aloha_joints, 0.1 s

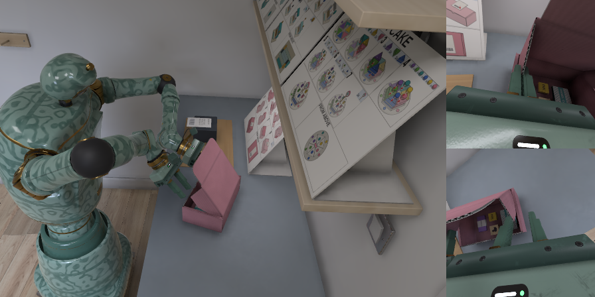R joints 147 27 -126 130 99 -85 149, 506 -155 183, 60 -19 -77, -37 -93 -5, 31. L joints 100 33 -109 118 23 -78 124, 607 59 116, 90 -28 -33, -29 -96 2, 2. Torso joints 224. Base. Camera 584 -935 993, 4 78 -62, 100 0 6
[1.742, 0.579, -1.905, 2.057, 0.397, -1.356, 2.161, 0.02, 2.563, 0.464, -2.207, 2.262, 1.727, -1.487, 2.594, 0.28, 0.224, 0.000, 0.000, 0.000]

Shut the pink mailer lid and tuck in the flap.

[1.739, 0.579, -1.905, 2.054, 0.395, -1.354, 2.163, 0.00, 2.550, 0.708, -2.134, 2.280, 1.777, -1.499, 2.119, 0.28, 0.224, 0.000, 0.000, 0.000]
